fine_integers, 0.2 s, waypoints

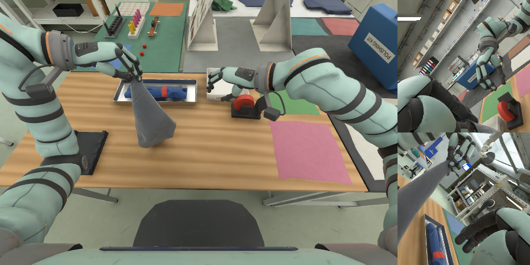R 437 -51 1052, 22 39 -89, 44 78 45, 32, tips 11 16 104, 18 61 106, 3 60 105. L 423 146 1116, 17 -47 -87, -29 82 -50, 0, tips 9 -33 105, 16 -41 105, 4 -42 106. Base. Head 0 52. Camera 134 0 1349, 51 0 -86, 0 -100 0
43725,-5114,105243,7554,28466,6746,3165,1098,1643,10368,1839,6116,10597,321,6020,10516,42302,14560,111598,-5052,29103,-7750,0,882,-3256,10497,1627,-4095,10503,422,-4210,10617,0,0,0,-5,9000

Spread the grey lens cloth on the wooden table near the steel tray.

44815,-6231,103414,7639,28704,6264,3129,1178,1719,10451,1829,6128,10514,305,6083,10525,42478,12485,111902,-5057,29072,-7808,0,1486,-5300,9669,1617,-2735,9860,424,-3477,10203,1,14,0,-3,8993
